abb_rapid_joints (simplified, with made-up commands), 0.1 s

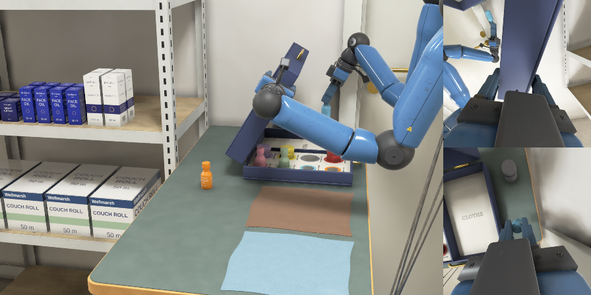R joints 48 2 125 20 -107 -37, 398 -463 143, 45 -1 -89, -3 -100 0, 22. L joints -1 14 101 90 -90 85, 509 -11 299, 0 -100 0, 86 0 50, 68. Torso joints 717. Base. Camera 311 1544 661, 22 -92 -33, -97 -22 -2
T_ROB_R: MoveAbsJ [48.5,2.4,124.8,20.2,-107.1,-37.1], v10, fine, tool0;
T_ROB_R: g_MoveTo 21.7;
T_ROB_L: MoveAbsJ [-0.6,14.4,100.6,89.8,-89.5,84.7], v10, fine, tool0;
T_ROB_L: g_MoveTo 67.9;
Set_torso [716.6];
Set_base [0.0,0.0,0.0];

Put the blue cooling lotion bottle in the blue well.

T_ROB_R: MoveAbsJ [48.6,2.5,124.6,20.3,-107.1,-37.2], v10, fine, tool0;
T_ROB_R: g_MoveTo 19.2;
T_ROB_L: MoveAbsJ [-0.8,19.1,95.9,89.6,-88.9,91.1], v200, fine, tool0;
T_ROB_L: g_MoveTo 67.7;
Set_base [-0.1,-0.1,0.0];
